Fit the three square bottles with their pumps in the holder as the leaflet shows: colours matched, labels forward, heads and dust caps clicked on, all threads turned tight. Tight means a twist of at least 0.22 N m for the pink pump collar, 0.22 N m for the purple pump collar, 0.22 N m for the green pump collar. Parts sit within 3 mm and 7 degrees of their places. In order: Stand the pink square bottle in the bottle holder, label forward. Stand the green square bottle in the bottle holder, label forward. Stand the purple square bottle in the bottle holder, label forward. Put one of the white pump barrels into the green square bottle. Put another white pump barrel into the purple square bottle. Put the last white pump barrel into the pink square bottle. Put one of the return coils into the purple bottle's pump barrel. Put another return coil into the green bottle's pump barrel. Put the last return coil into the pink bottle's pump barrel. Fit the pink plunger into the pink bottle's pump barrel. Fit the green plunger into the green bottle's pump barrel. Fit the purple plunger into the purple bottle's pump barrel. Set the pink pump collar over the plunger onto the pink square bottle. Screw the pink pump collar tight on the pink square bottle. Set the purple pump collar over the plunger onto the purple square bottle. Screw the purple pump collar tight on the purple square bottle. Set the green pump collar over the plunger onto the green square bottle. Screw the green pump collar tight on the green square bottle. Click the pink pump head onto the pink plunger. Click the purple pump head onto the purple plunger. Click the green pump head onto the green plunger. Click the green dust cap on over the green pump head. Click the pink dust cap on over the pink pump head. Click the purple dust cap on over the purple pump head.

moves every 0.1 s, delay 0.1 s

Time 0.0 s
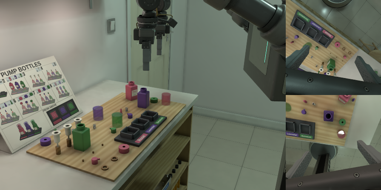C521 R517576591500600500506500600110e563494630 L502567496500600500494500400110e530493442

hold
B501500496
B502500487
B504500473
R501500502 L500500502 B507500458
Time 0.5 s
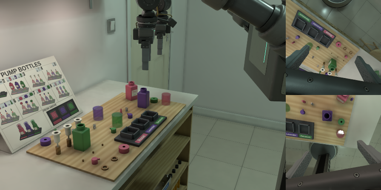C521 R519576594500600500510500600110e566494633 L501567500500600500490500400110e527493446

B510500445
L500500504 B511499436
R500501502 B512499428
B513499423
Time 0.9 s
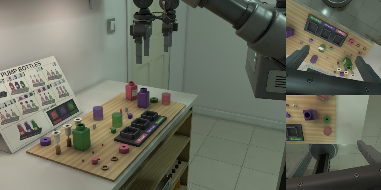C521 R532576614500600500527500596110e585494643 L498567525500600500473500404110e515493466

B514499420
R501499500 B513499419
B513499423
R501500500 B512499429
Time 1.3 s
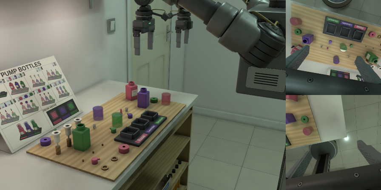C521 R555576636500600500548500588110e613494652 L501567556500600500452500412110e503493495

B511499437
B509499447
R499499498 B507500459
B505500473
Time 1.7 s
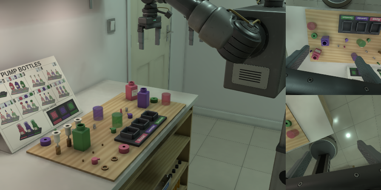C521 R572576647500600500561500579110e632494654 L507567577500600500439500421110e500493517

R498499498 L499500498 B502500487
R498499498 L499500497
hold
hold
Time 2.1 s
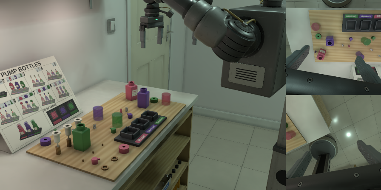C521 R574576648500600500563500578110e635494654 L508567580500600500437500422110e499493519

hold
L500500501
hold
hold
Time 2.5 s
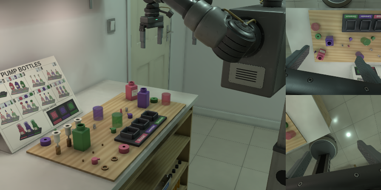C521 R574576648500600500563500578110e634494654 L508567580500600500437500422110e499493519

hold
L498503502501504501460e502497500
L495507507502509501460e505493501
L491515515503519503460e508492503
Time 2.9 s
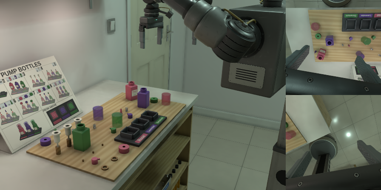C521 R574576648500600500563500578110e634494654 L507568581499600501433500425110e500492519

L486521521505527504500e506499506
L482531527507535504500e499511508
L480538531509540504460e490525509
L479546533510542503500
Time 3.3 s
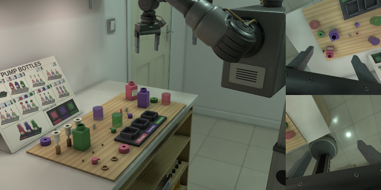C521 R575576648500600500563500578110e634494654 L500579590496600509408500460077e500496522

L479551534510543502500
L480554533510543500500
L482553533511543499500
L482550533511543498500
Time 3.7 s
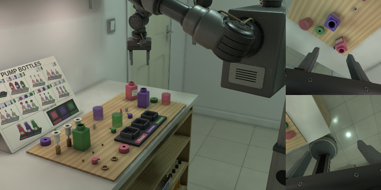C521 R574576648500600500563500578110e634494654 L492599602505597522401501516066e495511527

L482545532510542497500
L484538528509539496500
L487530524507534496500
L491521518506525497500
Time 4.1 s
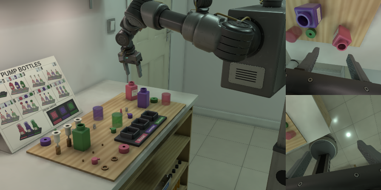C521 R574576648500600500563500578110e634494654 L486614613522594526423501563066e499528537

L495513512504516498500
L497506505502507499500
hold
hold
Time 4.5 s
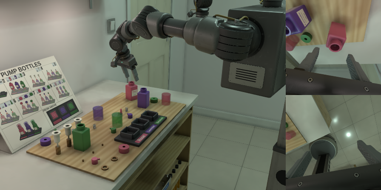C521 R574576648500600500563500578110e634494654 L484617616528593525433500574066e503536542

hold
hold
L499504500500501500500
L499508500
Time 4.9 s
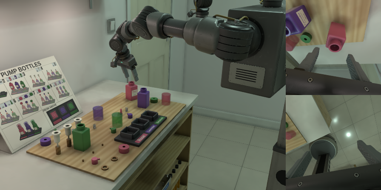C521 R574576648500600500563500578110e634494654 L484617616528593525433500574066e503537542

L499512500
L500512500
L500515500
L501518500
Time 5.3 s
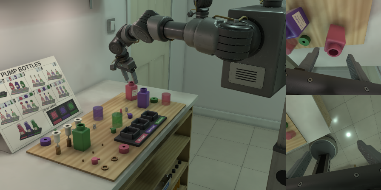C521 R574576648500600500563500578110e634494654 L484622616528593525434500575066e504541543

L501518500
L500514500
L499509499
L499506499
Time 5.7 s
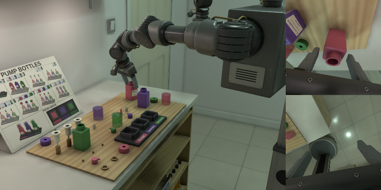C521 R574576648500600500563500578110e634494654 L484628616528593525434500575066e505546544

L500503500
hold
hold
L500500500501500500470
